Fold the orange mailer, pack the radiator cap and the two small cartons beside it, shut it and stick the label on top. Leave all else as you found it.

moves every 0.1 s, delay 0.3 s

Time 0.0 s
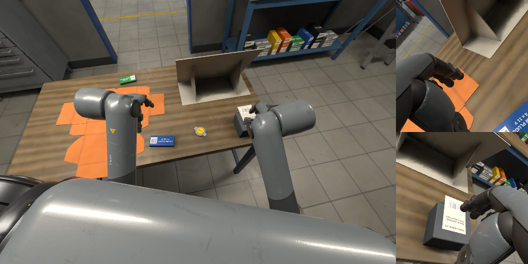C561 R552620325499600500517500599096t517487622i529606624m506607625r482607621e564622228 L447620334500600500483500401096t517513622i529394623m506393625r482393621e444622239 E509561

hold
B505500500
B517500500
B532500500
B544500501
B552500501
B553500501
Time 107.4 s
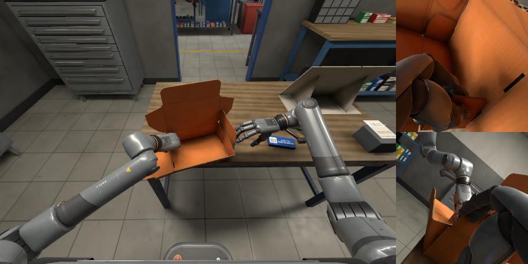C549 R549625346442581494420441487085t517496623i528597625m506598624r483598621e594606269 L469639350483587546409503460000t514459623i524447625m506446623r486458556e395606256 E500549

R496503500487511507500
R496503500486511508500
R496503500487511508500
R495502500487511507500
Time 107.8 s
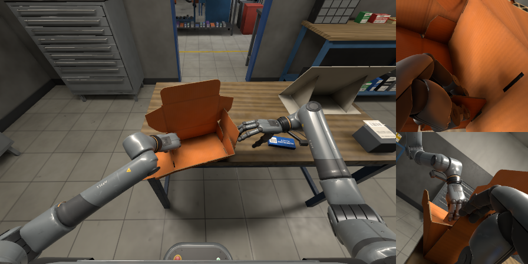C549 R551625347437577492422437497085t517496623i528597625m506598624r483598621e594607267 L469639351483587547409504460000t513459623i524447625m506446623r486458556e395607256 E500549

R495502500487511507500i500503499
R495503500487511507500i500504499
R495503500487511507500
R495503499486511507500i501505499
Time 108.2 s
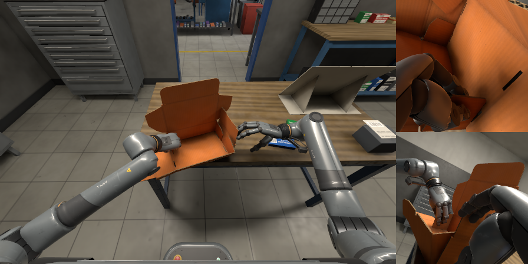C549 R549625345426566489434430526084t517496623i528595625m506598624r483598621e592611261 L470639351483587547409504460000t514459623i524447625m506447622r486458556e395607256 E500549

R495503499486511507500i501506499m500500501
R495503499487511507500
R495503499487511507500i501506498
R494503499487511507500e498504478
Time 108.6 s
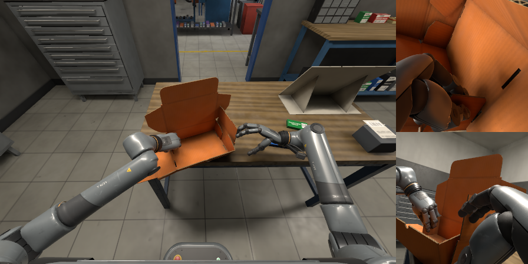C549 R547626344417555490448431550084t517496623i528595625m506598624r483598621e591615253 L470639351483587547409504460000t514459623i524446626m506447622r486458556e395607256 E500549

R494504499487511507500i501506498m500497500
R494504498487511507500
R490504497491511509500i501506499m500496500
R487505495496512510500m500495500
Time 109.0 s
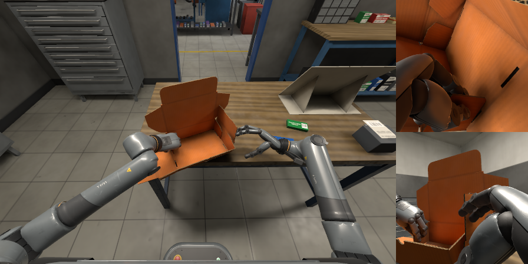C549 R546626343410544495466437570086t517496623i528596624m506600625r483598621e589617243 L470639351483587547409504460000t514459623i524446626m506447623r486458556e395607256 E500549

R485504494500513511500m500495501
R484503494501513511500i500505500m500494501
R485502501501508508500m500494501
R486501509501503503500m500493501
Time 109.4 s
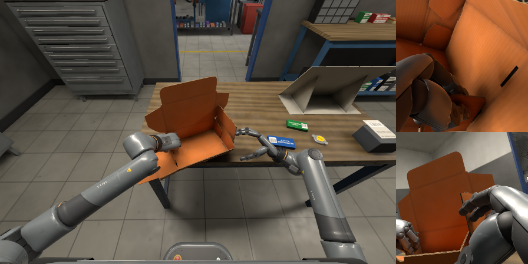C549 R542626341405530507488443581087t517496623i528598624m506601624r483598621e583620232 L470639351483587547409504460000t514459623i524446626m506447622r486458556e395607256 E500549

R486500517i500504499
R487500521500498498500
R487500522500497497500m500494500
R488500521500497497500i500501499m500497500
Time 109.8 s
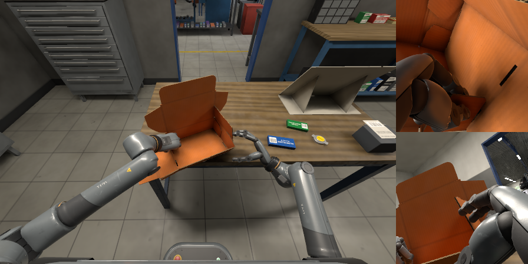C549 R537626341404518521506441580086t517496623i528598625m506599625r483598621e574623226 L470639351483587547409504460000t514459623i524446626m506447622r486458556e395607256 E500549

R491502514i500497500m500498500
Ri500496500
Ri500497501m500499501
R497502501i500498501m500500501
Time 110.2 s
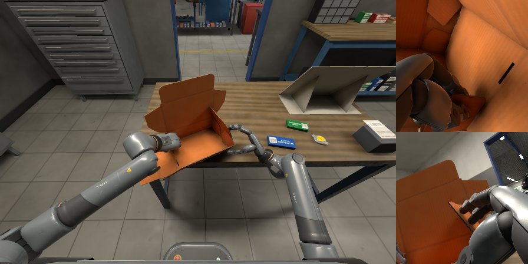C549 R533625349404520519504440580086t517496623i529602624m506594625r483598621e574624234 L470639351483587547409504460000t514459623i524446626m506447622r486458556e395607256 E500549

Ri500497501 L497516499
Rm500501500 L497510499
R497502501 L497504499
R496502497500501499500 L498503500
R496502491500503499500i500497500m500501499
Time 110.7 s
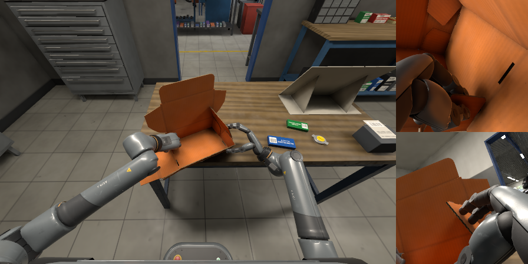C549 R533625350404520519504441580085t517496623i528599625m506595625r483598621e574624235 L469639351483587547409504460000t514459623i524446626m506447622r486458556e395607256 E500549

R495501484500505499500
R494501479500508499500i500496501m500501500
R492501475500509500500m500501500e490497462
R491501474500510500500i500495501e494493461
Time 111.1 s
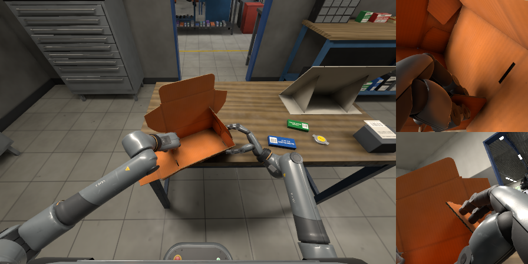C549 R532625348404520521505441580085t517496623i528599624m506597625r483598621e573624231 L469639350483588545409503460000t514459623i524446626m506446623r486458556e395606256 E500549

R490501474500510500500e496490462
R488501474500510500500e496489463
R487501475500510500500e494488465
R486501475500510499500e491487468 L499504500
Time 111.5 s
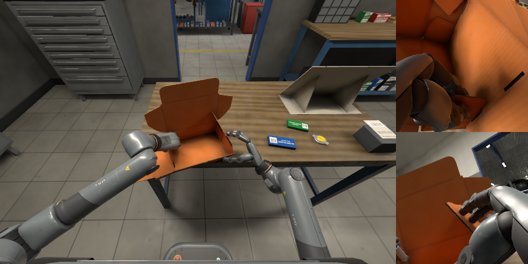C549 R530625338409521535516441579086t517496623i528598625m506598624r483598621e569622216 L469639350483588545409503460000t514459623i524446626m506446623r486458556e395606256 E500549

R486501477500509499500e488486470
R486501479500508500500i500497501e486487474
R488501484500507500500e486489481
R491501490500505500500e489493487 L499505500
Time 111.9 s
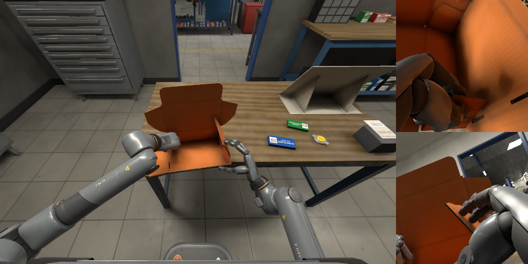C549 R525625328415521549529441575085t517496623i528597625m506598624r483598621e566617200 L469639350483588545408503460000t514459623i524446626m506446623r486458556e395606256 E500549

R495501495e495497494 L499512500
Re500499499 L499518500
L498518500
hold
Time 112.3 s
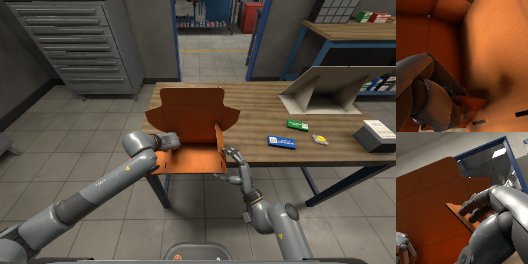C549 R520625321422521559537441571085t517496623i528597625m506598624r483598621e560612191 L469639350483588545408503460000t514459623i524446626m506446623r486458556e395606256 E500549

R499502503
hold
R500502502t500497500i500500501m500502500r500502500
R505502502497498501500t500492499i500502501m500508500r499508500 L497518500
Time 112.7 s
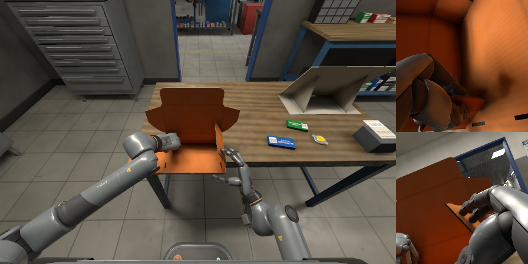C549 R520625320422521559537440571085t517496623i528597625m506598624r483598621e559612191 L470639351483587547408504460000t514459623i524446626m506446623r486458556e395606256 E500549

R511502502494496502500t500492498i501505499m500509500r499509500 L497519500
R513502502492495502500i501507498r499506500
R514501501492495502500i501507497
R514501501493495502500t500499500
R512501503493496502500i500501500
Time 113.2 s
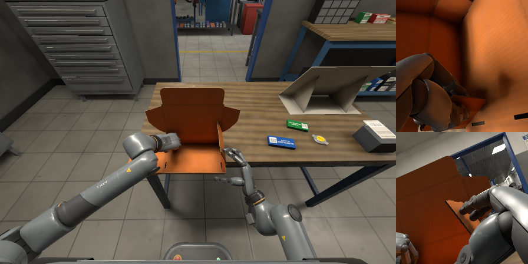C549 R523625320420522555536444574096t517489622i529601625m506605625r482605621e565611191 L470639351483587547408504460000t513459623i524447625m506446623r486458556e396607256 E500549

R509501509494498502500i500501500
R505501515496500502500
R501501520498502502500
R498501523499503502500
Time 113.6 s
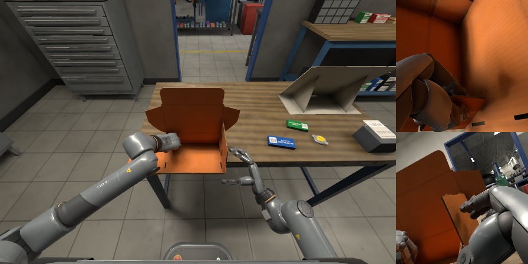C549 R528626319415524548533453582096t517487622i529605624m506607624r482607621e580608193 L470639351483587547409504460000t513459623i524447625m506446623r486458556e395607256 E500549

R496501521500503501500e506507518
R495500517501502500500
R496501515
R495500514500499499500
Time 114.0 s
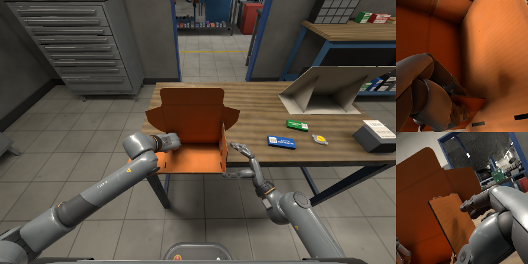C549 R530625326415523547535458584096t517487622i529605624m506607624r482607621e585610200 L470639351483587547409504460000t513459623i524447625m506446623r486458556e395607256 E500549

R493499511501493496500
R493499508501489494500t500502501
R495500506500492495500
hold
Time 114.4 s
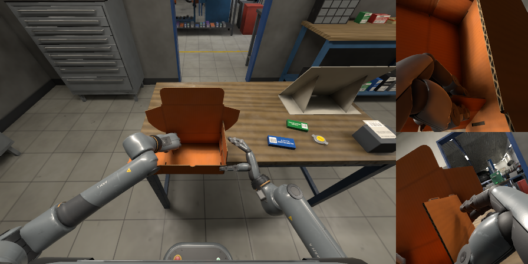C549 R528625332415523548536457583096t517486621i529605624m506607624r482607621e589611207 L470639351483587547409504460000t513459623i524447625m506446623r486458556e395607256 E500549

Rt500504501
hold
Rt500505502
Rt500506502i500501499
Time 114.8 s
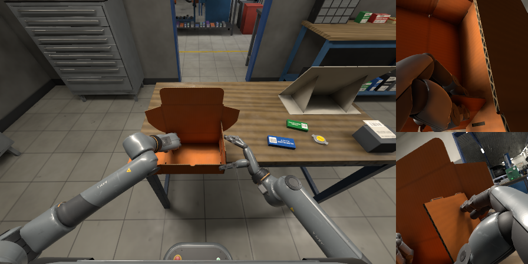C549 R526625333412528539523454586096t517485621i529605624m506607624r482607621e597609214 L469639351483587547409504460000t513459623i524447625m506447623r486458556e395607256 E500549

R496501504500496495500
R494501506499491489500
R493501506499488486500i500502499
R493501505501488485500t500503501i500503499
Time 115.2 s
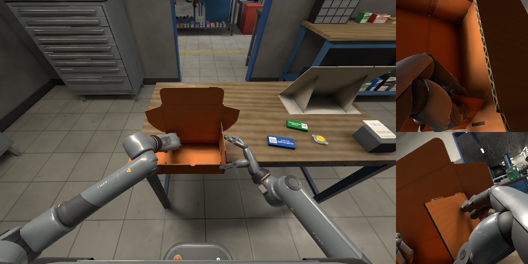C549 R526625333412528539523454586096t517486621i529606624m506607624r482607621e597609214 L469639351483587547409504460000t513459623i524447625m506447623r486458556e395607256 E500549

R492501503503488485500t499503501i500504499
R490502501505488485500 L497519500
R489502501506487485500m500497501
R488503501506487485500t498503501i500499501
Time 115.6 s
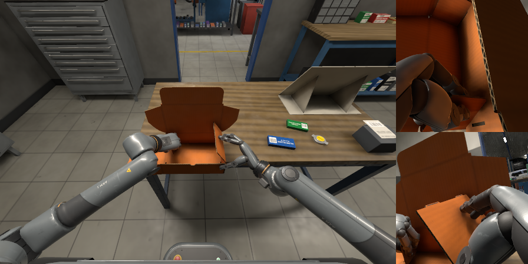C549 R523625334414544526502452588096t518488622i529604624m506608624r482607621e614594231 L469639351483587547409504460000t513459623i524447625m506447623r486458556e395607256 E500549

R488504501504488486500t498503501m500495502
R489506501502490487500m500495502
R490507501501492487500t497505501m500495501r500498501
R491507502500492487500
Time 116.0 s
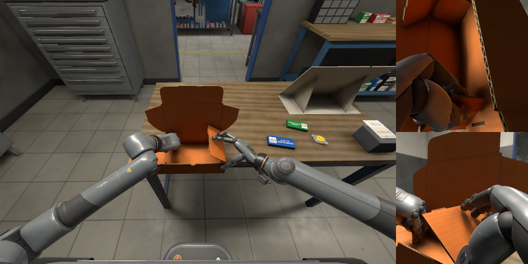C549 R520626333422561517476447581096t518487622i529608623m506610624r482608620e621581245 L469640351483587547409504460000t513459623i524447625m506447623r486458556e395607256 E500549

R491507503500492487500r500497501
R491507503499494488500r500496501
R492507504495496489500
R493508505492498490500t497506501m500501500r500496502
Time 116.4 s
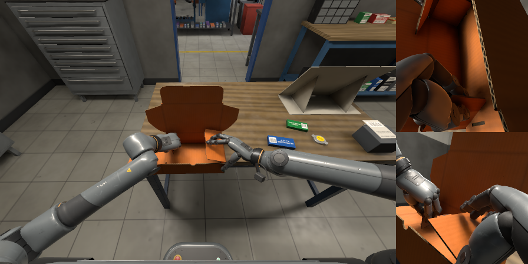C549 R518627332434574511457451576096t518487622i529604624m506606625r482609620e622561263 L469640351483587547409504460000t513459623i524447625m506447623r486458556e395607256 E500549

R494507505491500491500t497507502m500502500
R495502504488501492500
R496497503486502492500t498506501r500496501
R496495503485501490500t499505501
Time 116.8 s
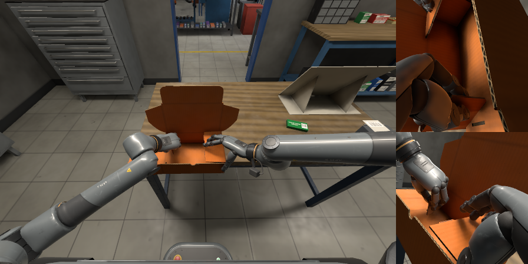C549 R517629332446584505448462576096t517487621i529604624m506605625r482608620e616544278 L469639351483587547409504460000t513459623i524447625m506447623r486458556e395607257 E500549

R498495504485499487500
R499496505486498485500t501500500
R501497506487497483500t502495499 L498519500
R502497506489495483500t502494499
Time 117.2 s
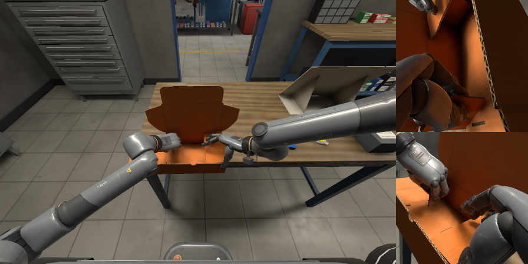C549 R516627332456589492448482583096t515493623i529604624m506606625r482607621e602523289 L470639351483587547409504460000t513459623i524447625m506447623r486458556e395607256 E500549

R502498506491494484500
R504500506496491486500t500497499
R506502505501487489500t500499500e484493499
R507503504503485490500r500497501e495498499
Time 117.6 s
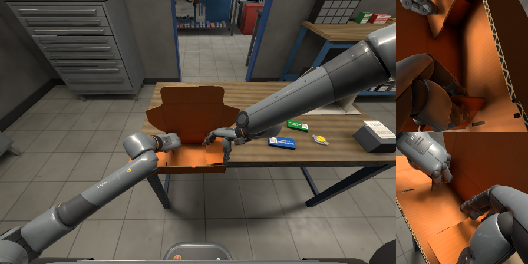C549 R517624334478594475443508582096t517490622i529604624m506606625r482607621e577504294 L470639351483587547409504460000t513459623i524447625m506447623r486458556e396607256 E500549

R507504503503484491500 L498519500
R507505504504483492500
R507505504504483492500
R508506504505484495500r500498500
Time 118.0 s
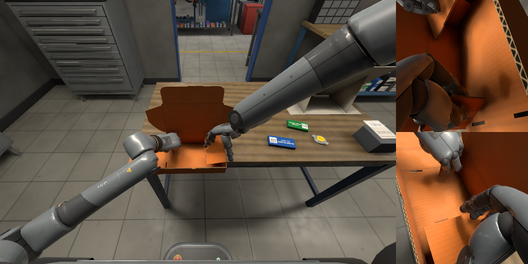C549 R520623335500596473432520570096t517487622i529604624m506606625r482606621e569499294 L470639351483587547409504460000t513459623i524447625m506447623r486458556e396607256 E500549

R509507505505483499500
R509508506505482502500r500499500
R510508507505482503500
R508509506505485507500r500501500
